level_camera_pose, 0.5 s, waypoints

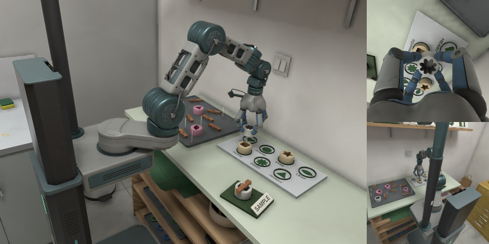R 300 594 1088, 0 100 0, 94 0 34, 49, tips 0 -33 156, 34 0 156, 0 35 156, -33 0 156. Base. Camera 713, 1 47 88, 100 -3 0
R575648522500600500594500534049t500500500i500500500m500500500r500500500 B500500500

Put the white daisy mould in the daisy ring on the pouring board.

R585652498500600500596500527035t500510496i483500494m500483494r518500493
